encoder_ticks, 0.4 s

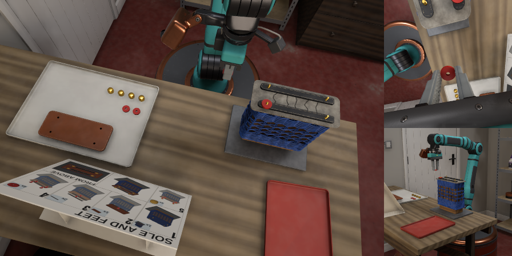R joints 1 -22 107 1 95 99, 421 -3 302, 0 2 -100, 99 -17 0, 26. Base. Camera 823 -96 826, -41 2 -91, -6 100 5
2061,1796,3261,2059,3134,3170,26,0,0,2048

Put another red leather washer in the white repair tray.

2261,1805,3275,2046,3112,2974,0,0,0,2048
